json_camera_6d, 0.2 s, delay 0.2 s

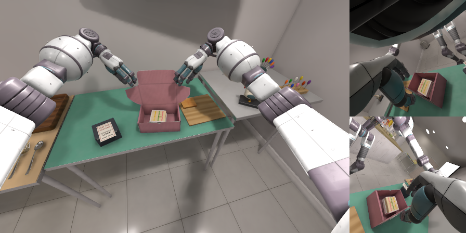R 50 -189 708, -43 64 64, -65 28 -71, 60, tips 22 18 153, 30 97 155, 6 98 154. L -250 -184 700, 41 61 67, -72 -23 65, 58, tips 22 -18 153, 30 -97 154, 6 -97 154. Base. Head -8 46. Camera 635, 0 -70 -72
{"right": {"position": [0.050, -0.189, 0.708], "rotation": [0.633, 0.716, -0.295, -0.646, 0.279, -0.710], "gripper": 0.060, "thumb": [0.022, 0.018, 0.153], "index": [0.030, 0.097, 0.155], "middle": [0.006, 0.098, 0.154]}, "left": {"position": [-0.250, -0.184, 0.700], "rotation": [-0.554, 0.757, -0.347, -0.723, -0.230, 0.651], "gripper": 0.058, "thumb": [0.022, -0.018, 0.153], "index": [0.030, -0.097, 0.154], "middle": [0.006, -0.097, 0.154]}, "base": [0.000, 0.000, 0.000], "head": [-0.139, 0.799]}

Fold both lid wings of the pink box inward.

{"right": {"position": [0.043, -0.197, 0.723], "rotation": [0.639, 0.712, -0.289, -0.643, 0.289, -0.709], "gripper": 0.059, "thumb": [0.022, 0.017, 0.153], "index": [0.030, 0.097, 0.154], "middle": [0.006, 0.097, 0.155]}, "left": {"position": [-0.230, -0.183, 0.713], "rotation": [-0.554, 0.757, -0.347, -0.724, -0.232, 0.650], "gripper": 0.059, "thumb": [0.022, -0.018, 0.153], "index": [0.030, -0.097, 0.154], "middle": [0.006, -0.097, 0.154]}, "base": [0.000, 0.000, 0.000], "head": [-0.138, 0.799]}
